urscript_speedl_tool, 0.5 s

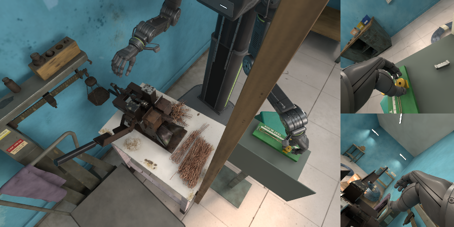R -201 639 557, -35 74 -57, -39 -67 -63, 35, tips 12 15 105, 18 63 106, 3 63 105, -10 64 102, -23 65 92. L 492 842 306, -11 99 2, -92 -11 38, 28, tips 11 -16 106, 20 -56 106, 5 -57 105, -8 -34 55, -18 -33 50. Base. Camera 925, -2 87 50, 100 2 0

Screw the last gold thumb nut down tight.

speedl(in_tool([-0.001, 0.000, 0.001, 0.00, 0.00, 0.00]), a=5) # right
rq_move(142) # right
set_thumb([0.000, 0.000, 0.000]) # right
set_index([0.000, 0.000, 0.000]) # right
set_middle([0.000, 0.000, 0.000]) # right
set_ring([0.000, 0.000, 0.000]) # right
set_little([0.000, 0.000, 0.000]) # right
speedl(in_tool([0.000, 0.002, 0.001, 0.00, -0.06, 0.50]), a=5) # left
rq_move(242) # left
set_thumb([0.002, -0.039, -0.013]) # left
set_index([-0.002, 0.016, -0.007]) # left
set_middle([0.000, 0.015, -0.007]) # left
set_ring([0.000, 0.000, -0.005]) # left
set_little([0.001, 0.001, -0.004]) # left
set_base([0.000, 0.000, 0.000])
